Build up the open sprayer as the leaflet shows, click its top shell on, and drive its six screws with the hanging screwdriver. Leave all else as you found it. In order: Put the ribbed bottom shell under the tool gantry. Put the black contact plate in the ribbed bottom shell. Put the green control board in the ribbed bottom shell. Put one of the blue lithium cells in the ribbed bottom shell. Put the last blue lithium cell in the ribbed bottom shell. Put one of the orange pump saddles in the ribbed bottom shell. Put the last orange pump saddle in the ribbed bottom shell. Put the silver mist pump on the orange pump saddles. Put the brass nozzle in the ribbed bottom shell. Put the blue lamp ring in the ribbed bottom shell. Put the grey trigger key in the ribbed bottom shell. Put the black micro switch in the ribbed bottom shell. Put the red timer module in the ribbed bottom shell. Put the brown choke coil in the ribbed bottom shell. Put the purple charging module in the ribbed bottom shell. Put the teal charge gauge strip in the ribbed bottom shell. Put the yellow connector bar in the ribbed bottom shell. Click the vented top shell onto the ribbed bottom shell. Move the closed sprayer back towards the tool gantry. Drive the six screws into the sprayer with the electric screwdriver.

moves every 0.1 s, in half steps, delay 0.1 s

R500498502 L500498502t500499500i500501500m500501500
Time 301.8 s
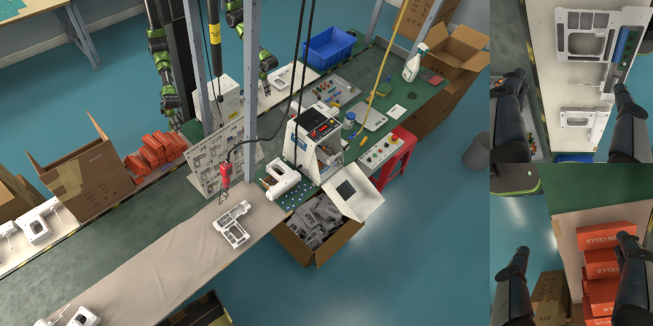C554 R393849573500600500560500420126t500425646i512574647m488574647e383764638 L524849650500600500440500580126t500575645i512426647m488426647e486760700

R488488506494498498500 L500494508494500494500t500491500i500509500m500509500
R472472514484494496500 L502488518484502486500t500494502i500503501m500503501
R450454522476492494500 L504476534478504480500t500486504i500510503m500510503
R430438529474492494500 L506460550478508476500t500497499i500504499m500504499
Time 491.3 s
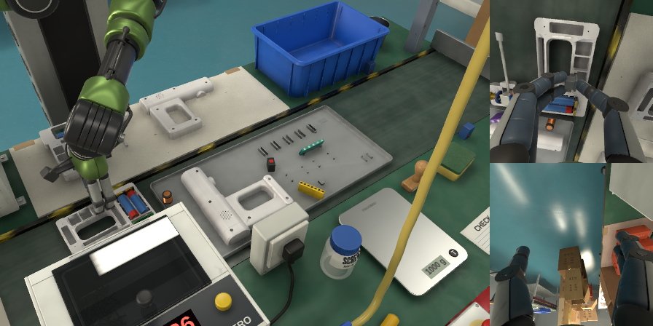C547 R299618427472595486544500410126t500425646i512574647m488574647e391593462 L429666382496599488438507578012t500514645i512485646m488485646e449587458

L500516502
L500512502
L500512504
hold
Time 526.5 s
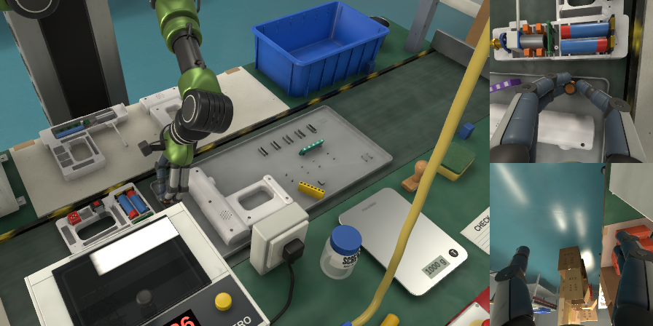C547 R299618427472595486544500410126t500425646i512574647m488574647e391593462 L461673393474591466448516584010t500515644i512491644m488484647e461595477

L498472502t500493498m500512496
L494444501
L473418493498496500500
L446410481496494498500
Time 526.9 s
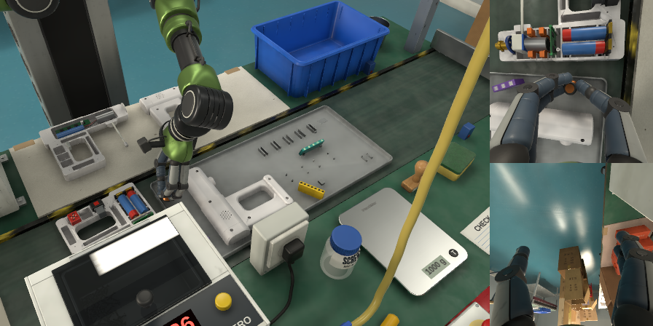C547 R299618427472595486544500410126t500425646i512574647m488574647e391593462 L461669393474591466448517584009t500515644i512493644m488484647e461596478

L414420469
L391436461502498502500
L381450454504498502500
L379458454
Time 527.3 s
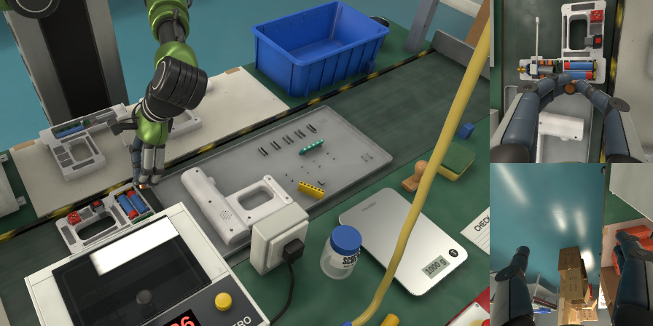C547 R299618427472595486544500410126t500425646i512574647m488574647e391593462 L449655389476590464446518582009t500515644i512493644m488484647e457596479

L389466459500496502500
L404472466
L423478474
L442484482
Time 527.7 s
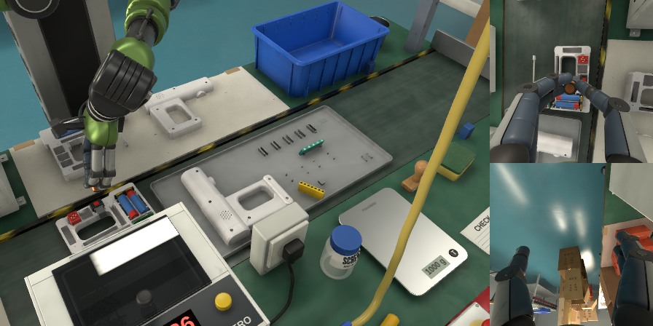C547 R299618427472595486544500410126t500425646i512574647m488574647e392593462 L427648380477591465444516581009t500515644i512493644m488484647e451594471

L465492490
hold
hold
hold
